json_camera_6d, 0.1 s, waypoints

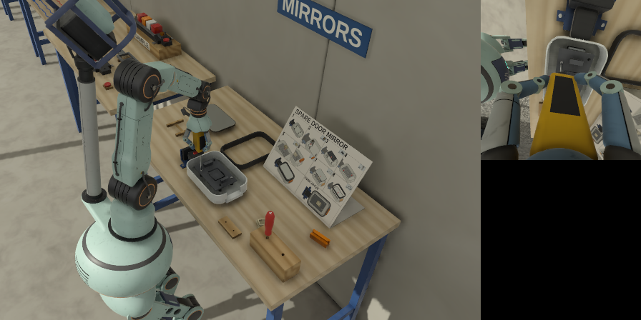R -158 -57 1678, -3 77 64, 97 -15 22, 40, tips 0 -26 146, 28 16 146, -22 14 146. Base. Camera 1241, 2 -76 -65
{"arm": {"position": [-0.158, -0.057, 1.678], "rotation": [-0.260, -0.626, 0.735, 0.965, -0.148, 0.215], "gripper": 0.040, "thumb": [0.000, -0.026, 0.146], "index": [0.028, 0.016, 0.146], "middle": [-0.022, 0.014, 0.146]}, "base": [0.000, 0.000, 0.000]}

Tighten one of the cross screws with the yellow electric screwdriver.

{"arm": {"position": [-0.158, -0.054, 1.679], "rotation": [-0.260, -0.621, 0.740, 0.965, -0.148, 0.216], "gripper": 0.026, "thumb": [0.001, 0.007, 0.127], "index": [-0.017, -0.009, 0.112], "middle": [0.018, -0.005, 0.115]}, "base": [0.000, 0.000, 0.000]}
